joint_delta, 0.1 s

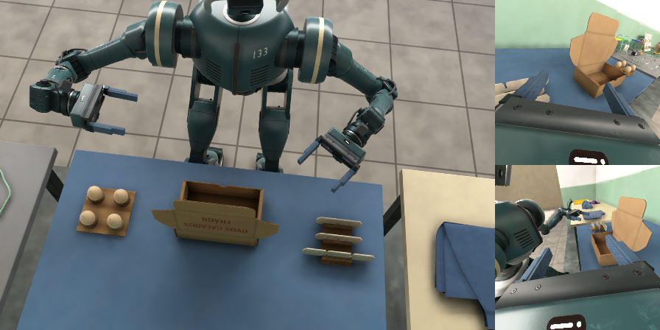R joints 9 61 20 114 -33 79 -57, 340 -252 222, 4 100 -9, 99 -3 12, 102. L joints -16 46 31 141 -94 45 -18, 402 246 141, 78 -62 -13, -63 -78 -3, 104. Torso joints 247. Base. Camera 959 85 1189, -47 -2 -88, -11 99 4

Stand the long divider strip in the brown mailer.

R497522470482454460516464 L555580477430575545450465 B500500500
